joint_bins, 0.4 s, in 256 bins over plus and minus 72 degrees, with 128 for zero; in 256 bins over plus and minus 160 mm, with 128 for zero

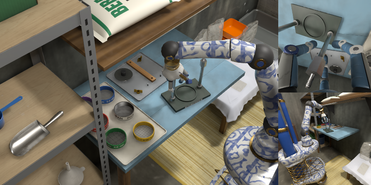R joints -5 20 27 82 -24 84 -22, 506 143 900, 7 -27 -96, 57 80 -18, 42, tips 0 -29 147, 25 14 146, -25 15 147. Torso joints 299. Base. Camera -151 1088 2091, 45 -50 -74, -74 -67 0

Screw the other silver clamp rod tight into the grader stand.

151 120 142 136 142 114 37 76 128 128 128 128 128 128 128 128 128 128 128 128 128
